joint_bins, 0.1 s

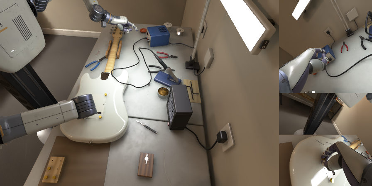R joints 91 39 -112 95 128 -71 -101, 438 -139 81, 0 0 -100, -79 61 0, 3, tips 15 38 124, 24 55 125, 7 56 126, -10 40 59, -21 40 54. L joints 46 98 -77 135 5 -63 106, 430 464 138, 32 20 -93, -79 -48 -37, 0, tips 33 -78 94, 29 -110 121, 5 -40 64, -10 -37 59, -22 -37 54. Torso joints 640. Base. Camera 791 -405 716, -19 58 -79, 95 31 0

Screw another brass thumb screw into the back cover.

132 139 121 142 119 157 166 0 128 127 129 128 129 128 128 128 128 128 129 127 128 129 127 128 128 128 128 127 128 128 0 128 128 128 128 128 128 128 128 128 128 128 128 128 128 128 129 128 128 128
